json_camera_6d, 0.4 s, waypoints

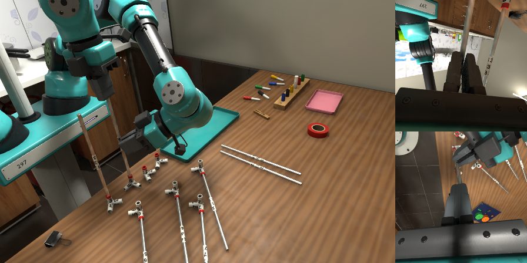R -203 -86 616, 19 83 52, 89 7 -44, 0. L -174 33 695, -86 46 21, 9 55 -83, 7. Camera 533, -8 -83 -55
{"right": {"position": [-0.203, -0.086, 0.616], "rotation": [0.405, -0.553, 0.728, 0.895, 0.074, -0.441], "gripper": 0.000}, "left": {"position": [-0.174, 0.033, 0.695], "rotation": [0.504, 0.698, 0.509, 0.088, 0.545, -0.834], "gripper": 0.007}}

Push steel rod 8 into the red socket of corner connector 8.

{"right": {"position": [-0.205, -0.105, 0.603], "rotation": [0.405, -0.552, 0.729, 0.896, 0.079, -0.438], "gripper": 0.000}, "left": {"position": [-0.174, 0.034, 0.696], "rotation": [0.505, 0.697, 0.508, 0.087, 0.545, -0.834], "gripper": 0.023}}
